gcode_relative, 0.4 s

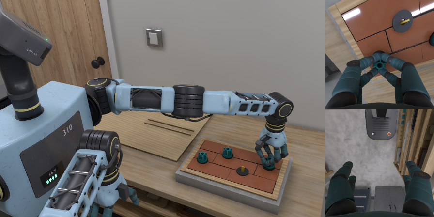R 284 -21 212, 0 0 -100, 0 100 0, 112, tips 19 -66 131, 19 66 131, -19 66 131, -19 -66 131. L 554 495 85, -1 0 -100, -93 37 1, 0, tips 19 9 129, 19 -5 129, -19 -10 129, -19 5 129. Base. Camera 676 -406 832, -44 73 -52, 88 47 -7

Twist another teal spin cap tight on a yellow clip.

T2 G91 G1 X-0.8 Y0.2 Z0.0 A-0.7 B-0.5 C-49.0 S0.0
